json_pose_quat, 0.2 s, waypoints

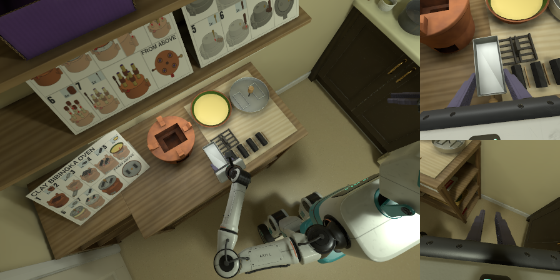R 393 -494 194, 61 29 -74, 42 -91 -1, 26. L 489 379 78, 52 6 -85, 12 -99 0, 67. Base. Camera 258 540 1229, 29 -14 -95, -43 -90 0
{"right": {"position": [0.393, -0.494, 0.194], "rotation": [0.081, -0.912, -0.199, -0.349], "gripper": 0.026}, "left": {"position": [0.489, 0.379, 0.078], "rotation": [0.017, -0.961, -0.059, -0.270], "gripper": 0.067}, "base": [0.000, 0.000, 0.000]}

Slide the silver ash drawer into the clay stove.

{"right": {"rotation": [0.080, -0.912, -0.199, -0.349]}, "left": {"position": [0.483, 0.430, 0.064], "rotation": [0.019, -0.961, -0.060, -0.270], "gripper": 0.058}}
